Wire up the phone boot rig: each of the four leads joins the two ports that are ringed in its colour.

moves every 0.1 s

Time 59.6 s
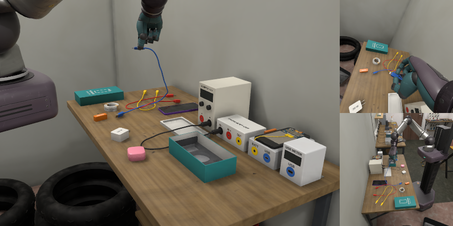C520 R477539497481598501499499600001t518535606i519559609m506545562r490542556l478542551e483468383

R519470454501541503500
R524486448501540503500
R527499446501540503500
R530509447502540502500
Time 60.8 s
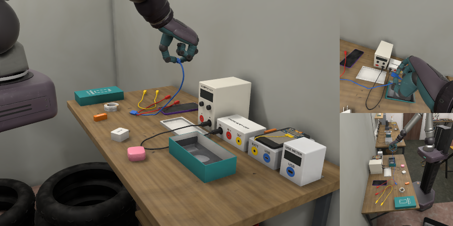C520 R507543454494596527596498526001t518535606i519559609m506545562r490542556l478542551e435430395

R516509479501519499500
R515509479501518499500
R515509479500518500500
R518512476500521500500
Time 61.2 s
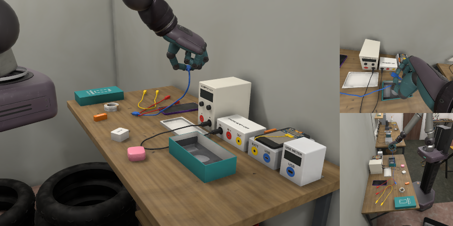C520 R513547447501596529600498504001t518535606i519559609m506545562r490542556l478542551e435429408

R522515472501525499500e511507540
R525518468501529499500e516511545
R529521462501533499500e521517554
R532524459501537499500e525525566
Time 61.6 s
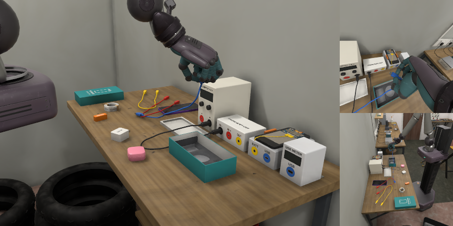C520 R522553438510595530596498471001t518535606i519559609m506545562r490542556l478542551e440432423

R534528459501540498500e528537577
R535531461500541497500e529551585
R536537465500539497500e530567588
R536543470500536497500
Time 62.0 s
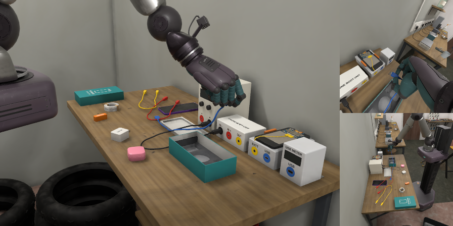C520 R535564424525594522572497430001t518535606i519559609m506545562r490542556l478542551e450448450

R533551477500529498500
R529554485500521498500
R522553493500513499500
R516548498
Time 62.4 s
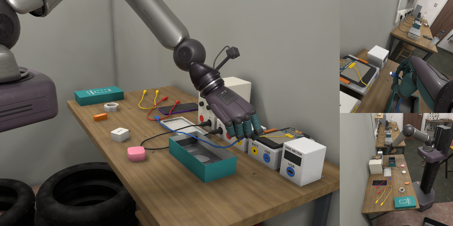C520 R546582419532594514549496413001t518535606i519559609m506545562r490542556l478542551e459476470

R511538501500503500500
R507528502
R503516502
hold
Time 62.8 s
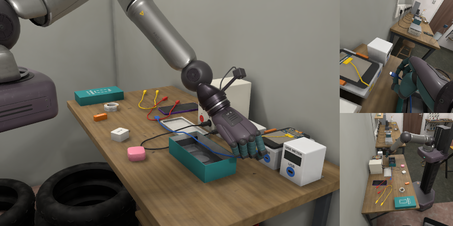C520 R550593419532594513547496412001t518535606i519559609m506545562r490542556l478542551e463488473

hold
R500500499
hold
R501500499
R504501502498499504500
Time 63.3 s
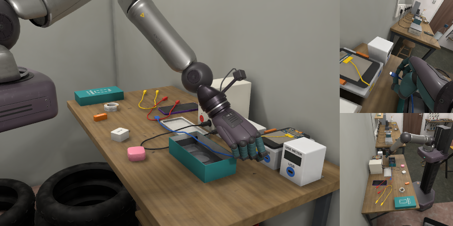C520 R550593419532594513547497412001t518535606i519559609m506545562r490542556l478542551e463489473

R509502504496499508500
R513503507494498512500
R514504508493498514500
R512507507494498512500
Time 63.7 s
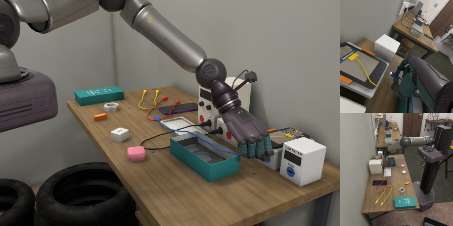C520 R554595422519598507549497413001t518535606i519559609m506545562r490542556l478542551e462498477

R509509505495499508500
R505509502497499504500
R503508501499500502500
R503505501500502500500
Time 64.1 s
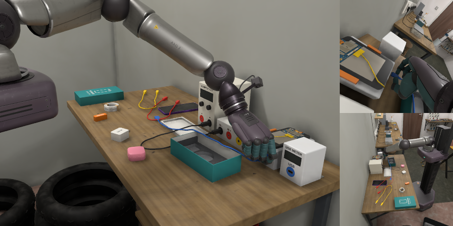C520 R555598423513599503550496413001t518535606i519559609m506545562r490542556l478542551e463505477

R505502502500504500500
R506500504500507500500
R507499505500509500500
R506499505501507499500t504525481i507473476r500501500
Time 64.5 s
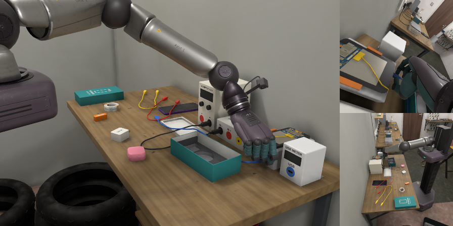C520 R557599424513599502542496409001t515536606i518559609m506545562r490542556l478542551e463509477

Re500511501
hold
R502499501500500500500
hold
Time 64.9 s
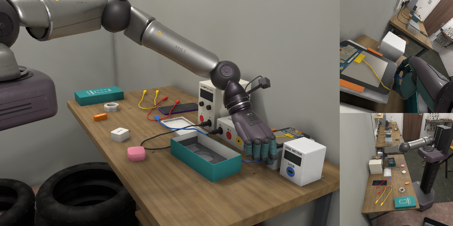C520 R557599424513599502540496408001t515536606i518559609m506545562r490543556l478542551e462512478

hold
R500499501500504500500
R499499501500507500500
R501499502500507500500
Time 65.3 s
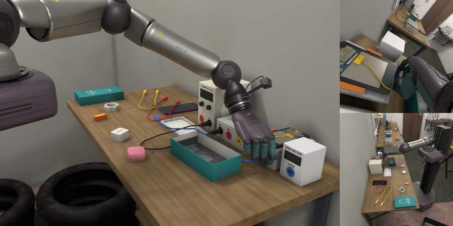C520 R557599424513599501535496406001t515536606i518559609m506545562r490543556l478542551e462513478

R503499502
R505499503
R506499503
R506499503
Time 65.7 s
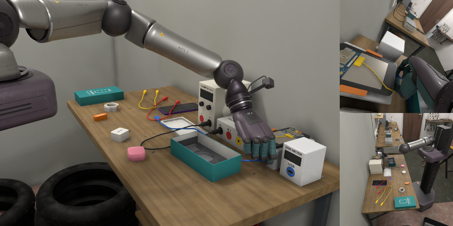C520 R558599425513599500533496406001t514536606i518559609m506545562r490543556l478542551e462515478

hold
R505499503501499499500
Rt507525482
hold
